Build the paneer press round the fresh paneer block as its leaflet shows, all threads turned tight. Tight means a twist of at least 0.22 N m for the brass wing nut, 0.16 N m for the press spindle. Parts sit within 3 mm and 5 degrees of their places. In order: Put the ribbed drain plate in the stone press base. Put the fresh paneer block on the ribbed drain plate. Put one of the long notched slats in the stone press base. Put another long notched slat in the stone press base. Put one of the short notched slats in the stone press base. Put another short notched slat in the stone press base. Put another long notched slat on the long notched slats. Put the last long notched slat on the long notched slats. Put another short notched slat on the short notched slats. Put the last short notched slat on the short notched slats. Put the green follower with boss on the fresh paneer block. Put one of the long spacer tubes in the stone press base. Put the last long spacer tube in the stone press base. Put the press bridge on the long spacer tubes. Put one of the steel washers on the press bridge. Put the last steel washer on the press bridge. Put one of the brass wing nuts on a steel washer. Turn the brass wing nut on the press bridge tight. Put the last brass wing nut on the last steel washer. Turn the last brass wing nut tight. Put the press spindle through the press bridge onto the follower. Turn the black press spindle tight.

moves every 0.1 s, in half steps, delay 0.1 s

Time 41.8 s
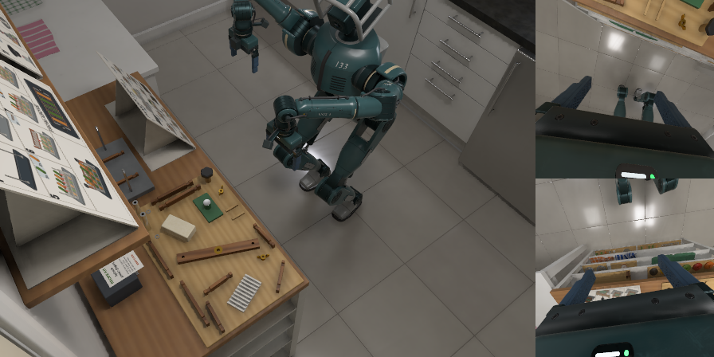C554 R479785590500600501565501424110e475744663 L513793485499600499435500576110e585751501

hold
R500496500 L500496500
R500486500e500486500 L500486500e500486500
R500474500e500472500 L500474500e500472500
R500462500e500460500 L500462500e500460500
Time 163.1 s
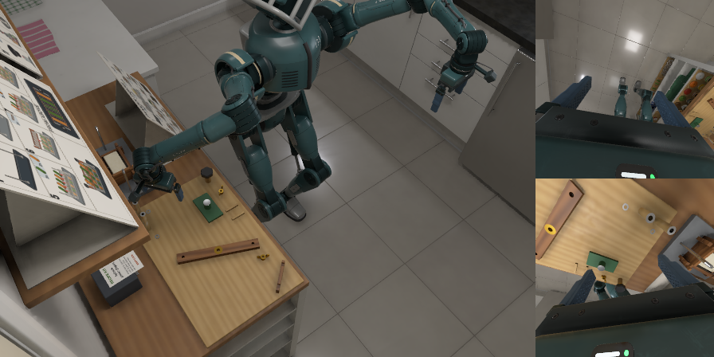C554 R424805455507598517407500536110e489721464 L638754511501600499424500435110e622712583

R613500442499550498500
R615500448499550498500
R617500452500552500500
R619500453500554500500
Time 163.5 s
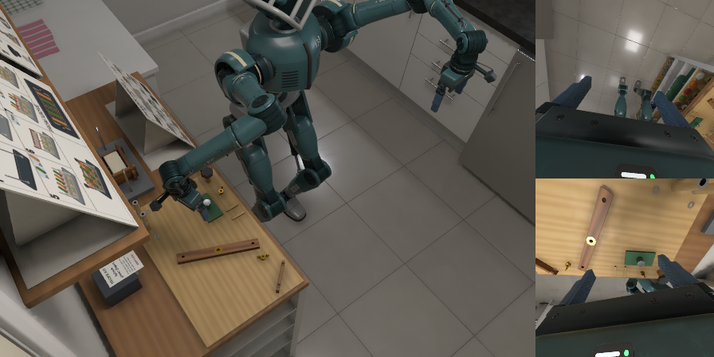C554 R448805443512598514425500566110e506724468 L638754511501600499424500435110e622712583

R617500450500554500500
R613502445499554498500
R608508442499552498500
R602522438499550498500
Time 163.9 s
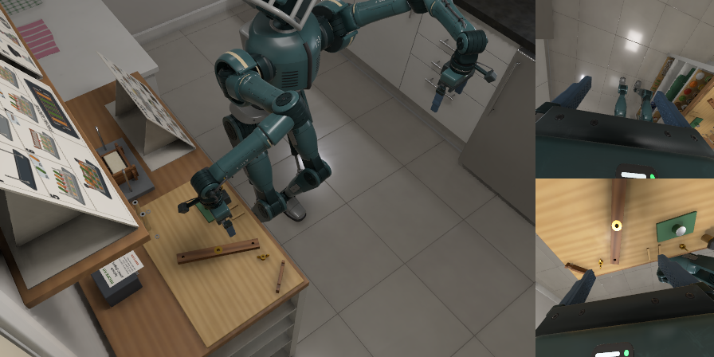C554 R472806433515598509455499589110e519728475 L638754511501600499424500435110e622712583

R594538438500546500500
R583558441500544500500
R578574443500540500500
R576584447499540498500
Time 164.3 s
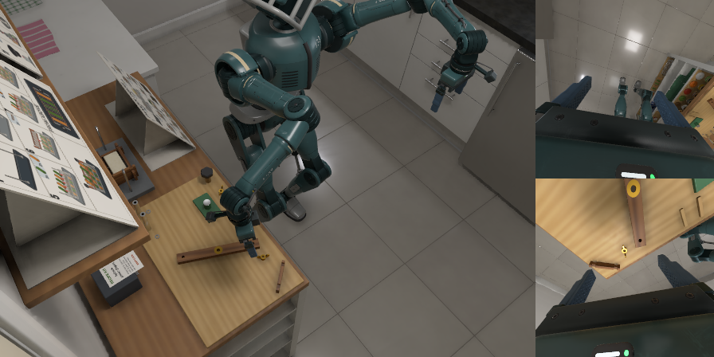C554 R491815420517599504486498599110e525738475 L638754511501600499424500435110e622712583

R573586447497538500500
R564578452497534500500
R555568460499528498500
R538548471499522498500
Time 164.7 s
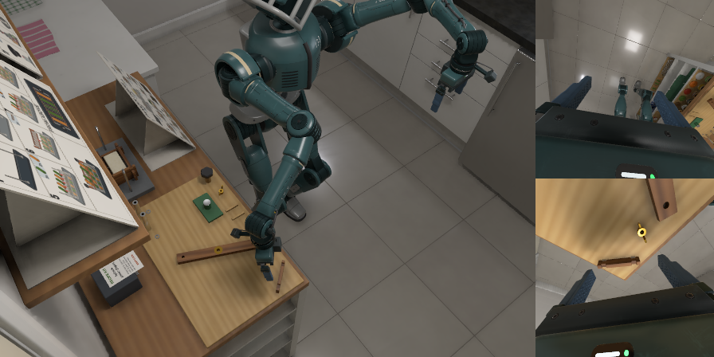C554 R506832410517599500512499599110e525750474 L638754511501600499424500435110e622712583

R523532481498514501500
R509514490
hold
R499500498
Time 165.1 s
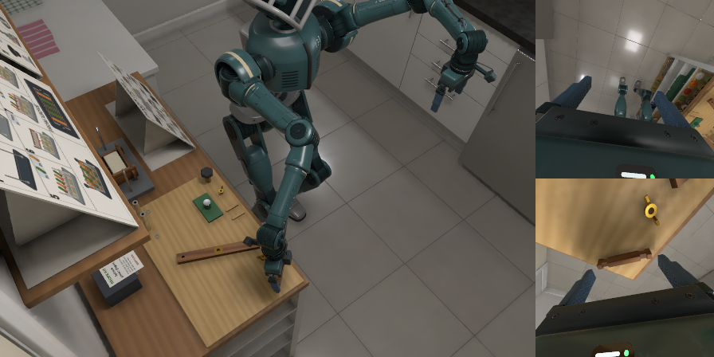C554 R511838407516599498520499598110e525754473 L638754511501600499424500435110e622712583

hold
hold
R499510498
R499522498
R500534500
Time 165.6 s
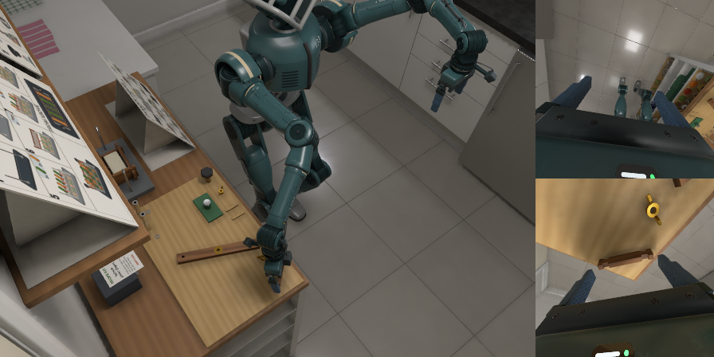C554 R510840407516599498520499598110e525755473 L638754511501600499424500435110e622712583

R500536500
R500526500
R500514500
R502506499
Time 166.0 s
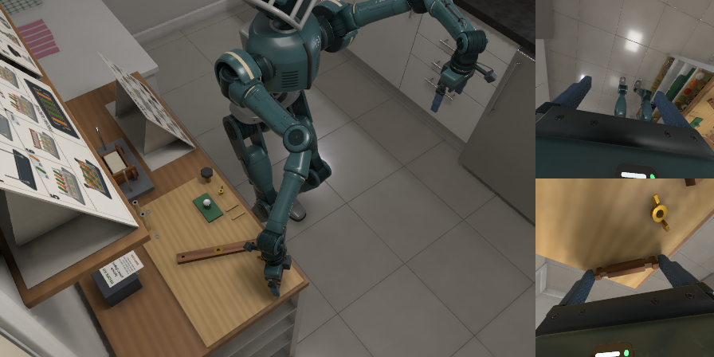C554 R510845407516599498520499598110e524759472 L638754511501600499424500435110e622712583

R500502500
hold
R500500500499500498460
R500500500499500498460
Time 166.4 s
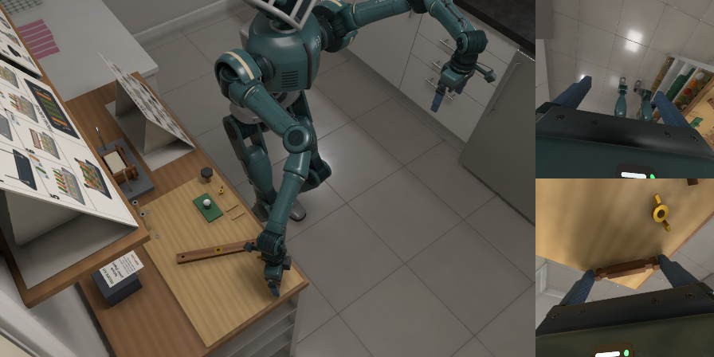C554 R510845407517599497520499598109e524759472 L638754511501600499424500435110e622712583

R500500500500500500460
R500500500500500500490
R500500500500500500490
R500500500500500500490
hold
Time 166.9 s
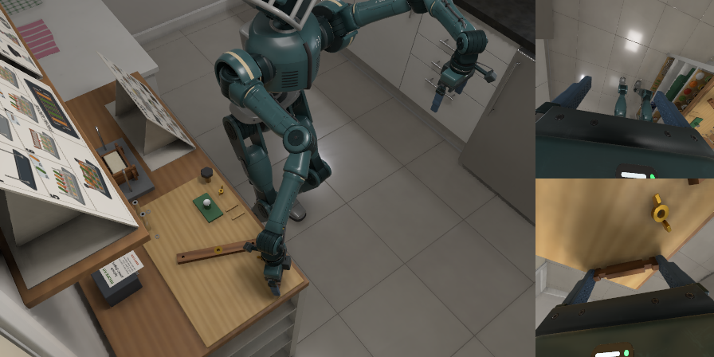C554 R510846407517599497520499598103e524759472 L638754511501600499424500435110e622712583

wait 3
R500496500
R497488503
R485478507500502500500
R468468511500504500500e502468499
R446458519500506500500
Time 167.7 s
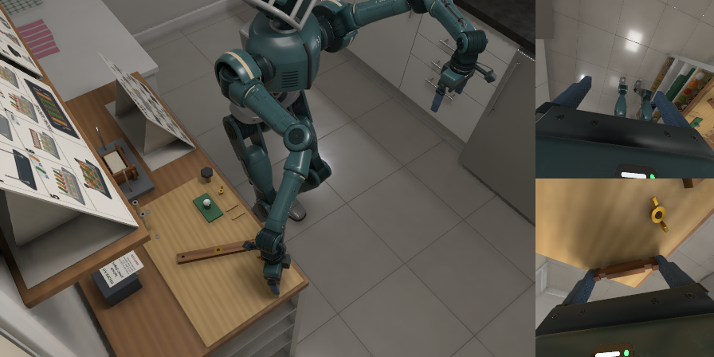C554 R508842407517599497521500598103e524755473 L638754511501600499424500435110e622712583

R424454527500508500500
R404454535503508500500
R394456539503510500500
R391456541500510500500
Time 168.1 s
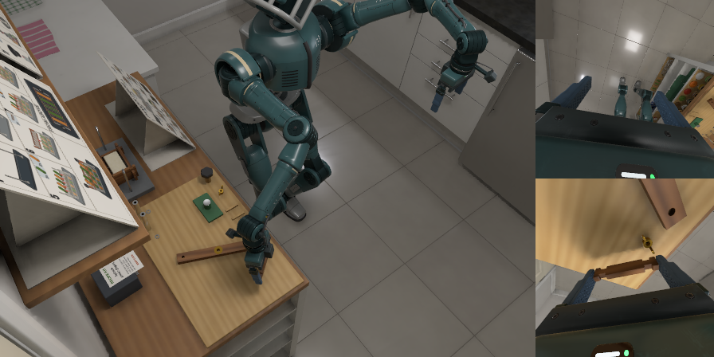C554 R492833413517598496526499597103e521747471 L638754511501600499424500435110e622711583

R391456541500510500500
R390456540501510502500
R390458540501510502500
R390458540500510500500
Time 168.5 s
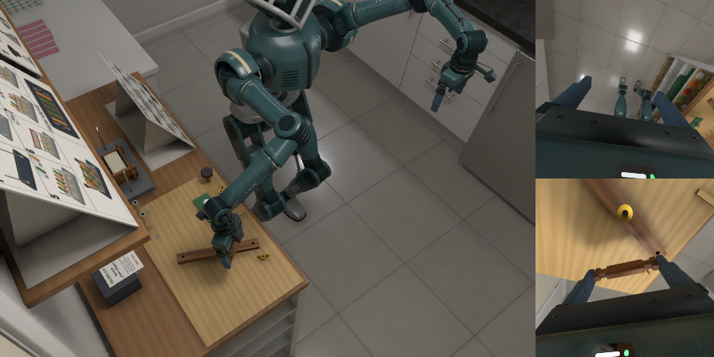C554 R469824422517598495533499594103e514740467 L638754511501600499424500435110e622711583

R391456541500510500500e438470476
R391456541501510502500e434472477
R391456541501510502500
R390458540500510500500
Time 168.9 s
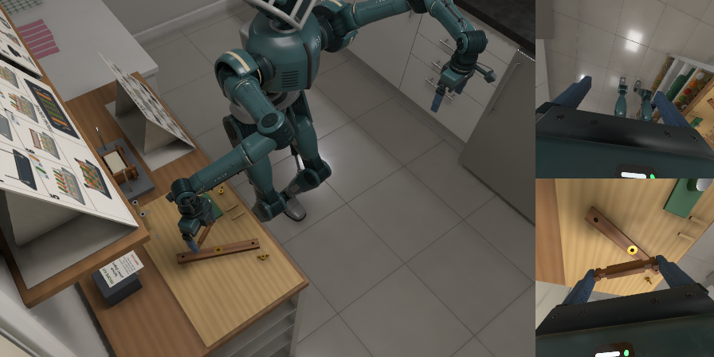C554 R446815430516598494540499592103e500734462 L638754511501600499424500435110e622712583

R390460540500510500500
R389464538500512500500
R388470541500512500500
R387480542500510500500
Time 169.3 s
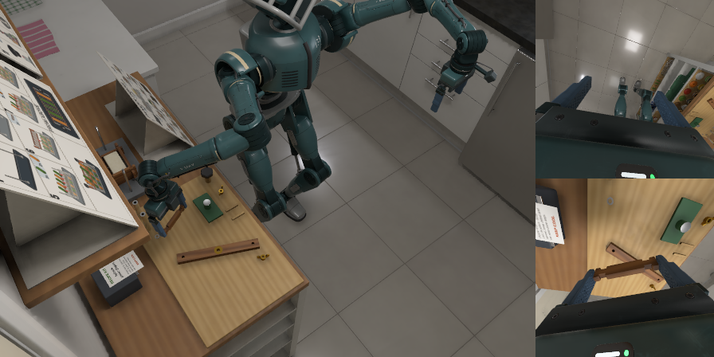C554 R423806438516598492547499588103e483732458 L638754511501600499424500435110e622712583

R384488542500510500500
R384496542500510500500
R384500542501512502500
R396500537500510503500
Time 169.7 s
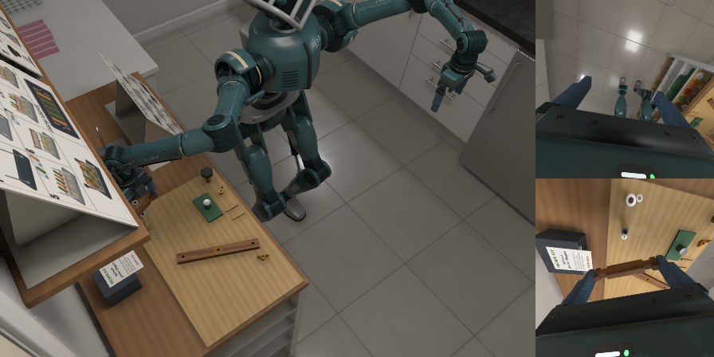C554 R399804447516598491553499585103e461734459 L638754511501600499424500435110e622712583

R412500532498508501500
R438500523498506501500
R460500515
R480500507500502500500
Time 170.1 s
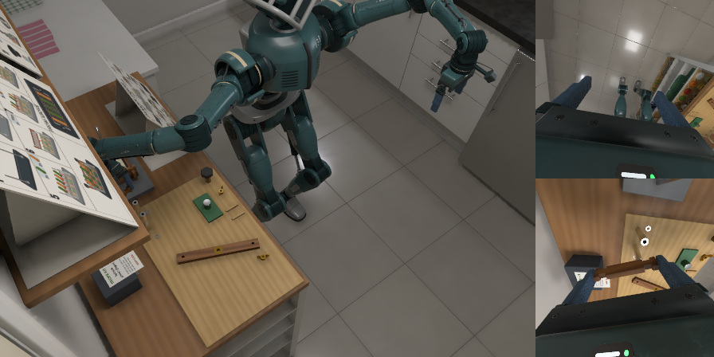C554 R383804453515598490558499582103e448737461 L637754511501600499424500435110e622712583

hold
hold
hold
B499501499
B497504491
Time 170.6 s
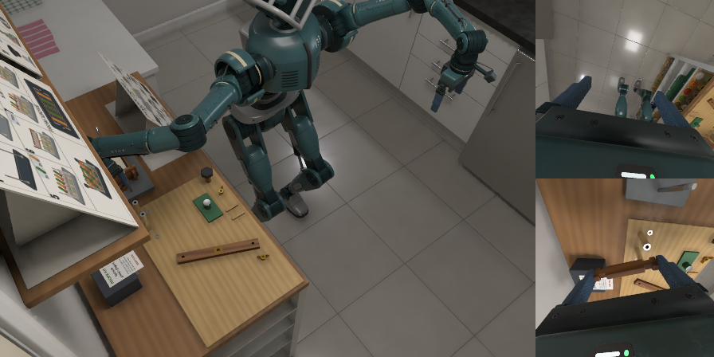C554 R381804454515598490558499581103e447737462 L638754511501600499424500435110e622712583

B495509475
B492515457
B489520443
B486524435
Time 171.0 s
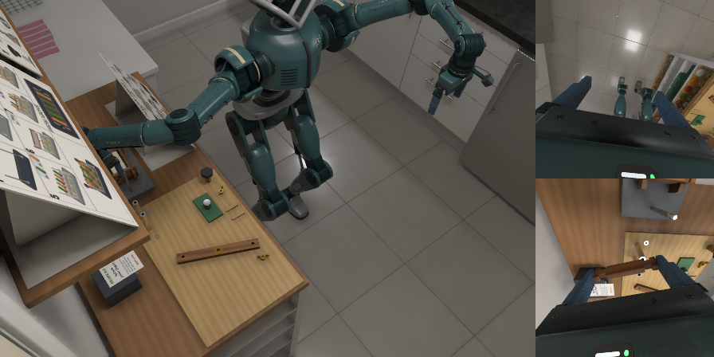C554 R372804470514598489565499576103e437737475 L633754504501600499419500442110e624712577

B486525432
B487525434
B488522441
B490517453
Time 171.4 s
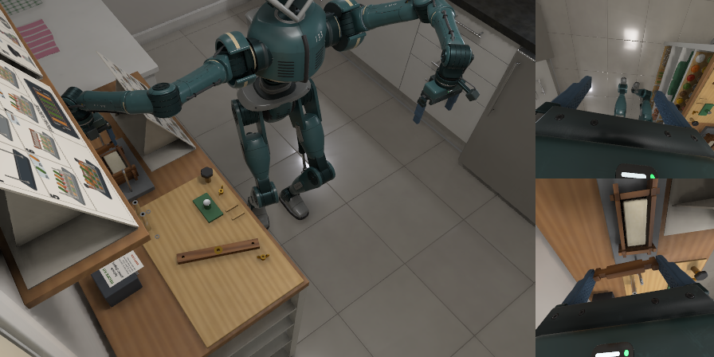C554 R359804509512598486578499562103e423737502 L621754493500600499409500458110e626712566

B494510470
hold
R500500496502500501500
hold
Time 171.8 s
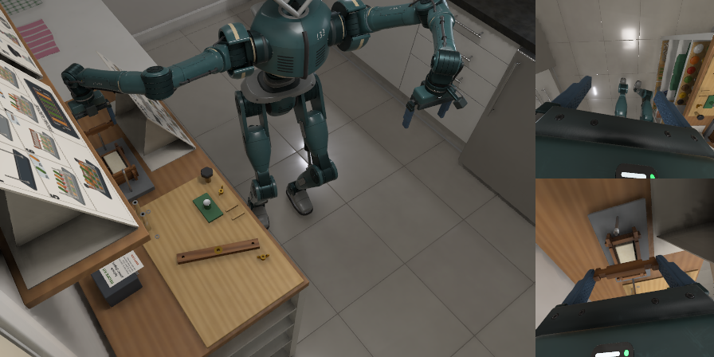C554 R355804525511598485583499556103e420737509 L616754489500600499406500465110e626712563

hold
hold
hold
hold
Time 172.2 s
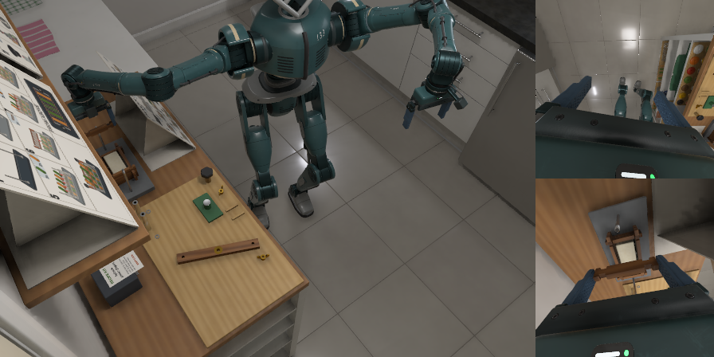C554 R355804524511598486583499556103e420737509 L616754489500600499406500465110e626712563

R500512500
R500526500
R501550503
R501568503
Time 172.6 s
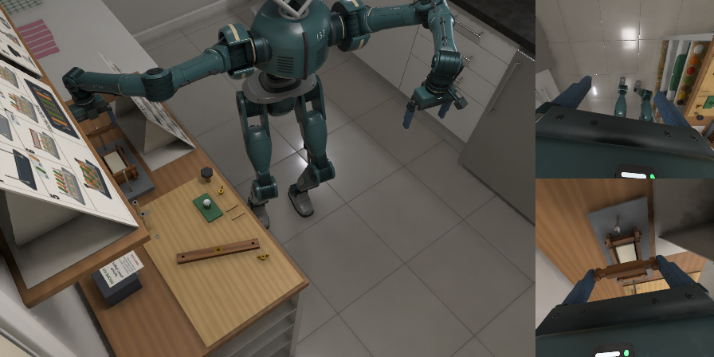C554 R355810524511598486583499556103e419738509 L616754489500600499406500465110e626712563

R501578503
R501576503
R501560503500500500500
R502538501
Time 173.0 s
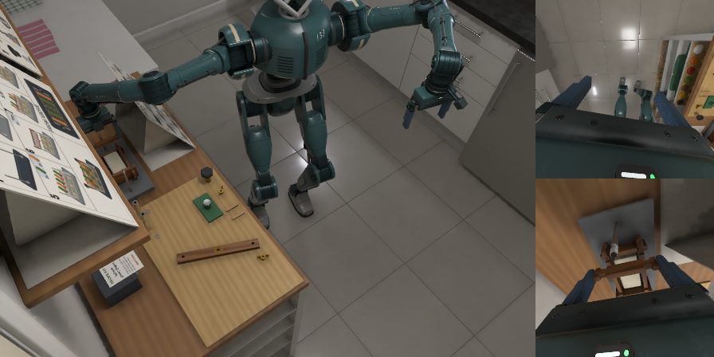C554 R355825525511598486583499556103e416742511 L616754489500600499406500465110e626712563

R500516500
hold
R500500500
hold
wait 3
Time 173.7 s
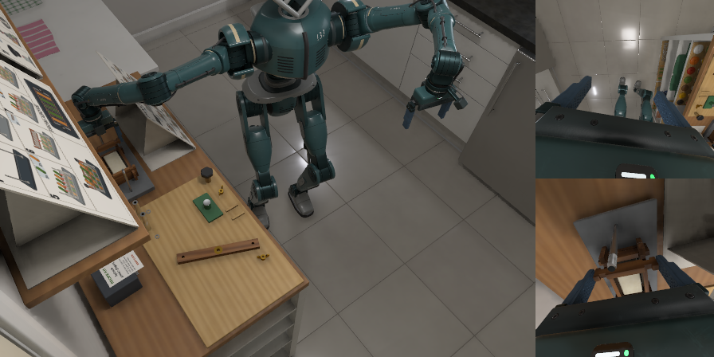C554 R356827525511598486583499556103e416743511 L616754489500600499406500465110e626712563

hold
R499502497
R500508496
R499512497
R501514498
R500516500
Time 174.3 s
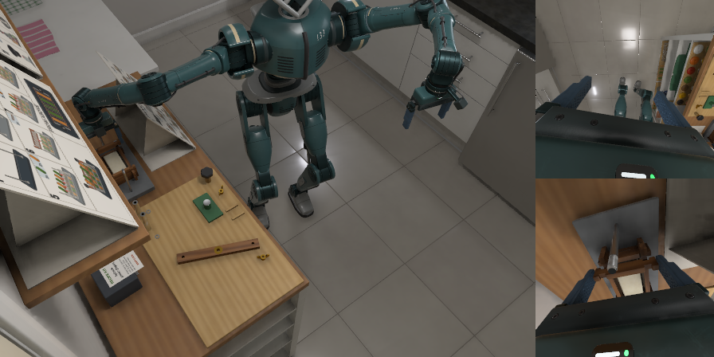C554 R356829524511598486583499556103e415744512 L616754489500600499406500465110e626712563

R500518500
R500516500
R500512500
R500508500
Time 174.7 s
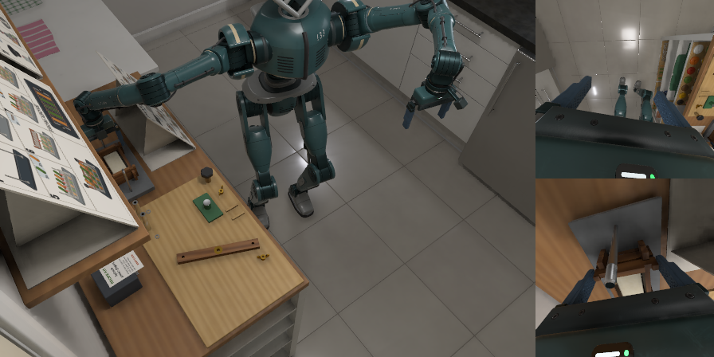C554 R356832524511598486583499556103e414745512 L616754489500600499406500465110e626712563

hold
R500502500
hold
hold
R500502500500500500510
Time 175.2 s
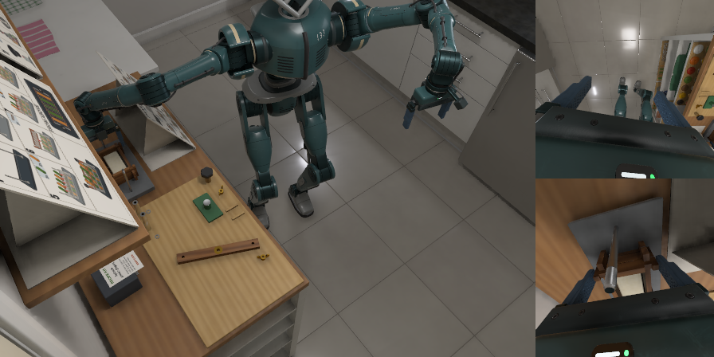C554 R355833524511598486583499556103e414745512 L616754489500600499406500465110e626712563

hold
hold
hold
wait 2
R500490500
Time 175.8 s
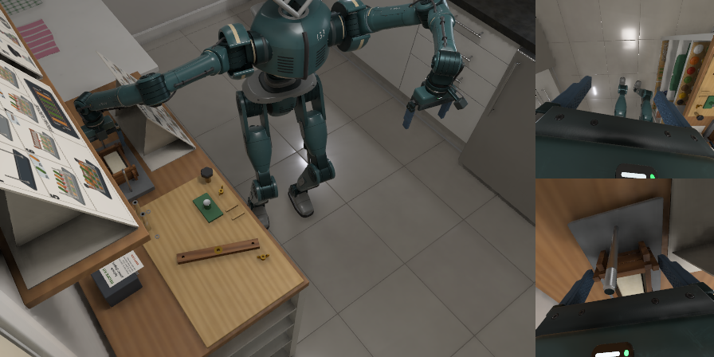C554 R356833524511598486583499556110e414745512 L616754489500600499406500465110e626712563

R500478500
R500460500
R501446498
R509432489500502500500
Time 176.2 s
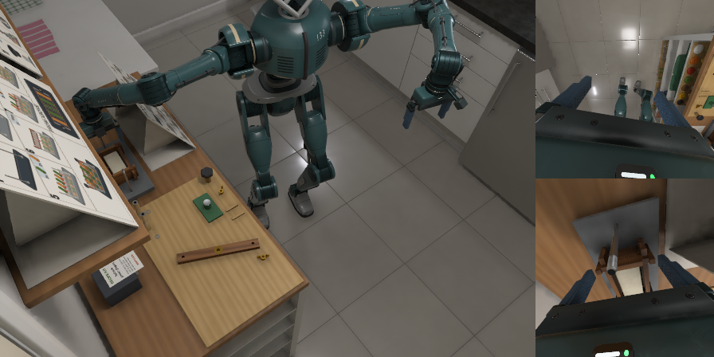C554 R356825524511598486583499556110e416742511 L616754489500600499406500465110e626712563

R519428479500506500460
R534430462502510501460
R548436445504514500460
R564442429504518500460
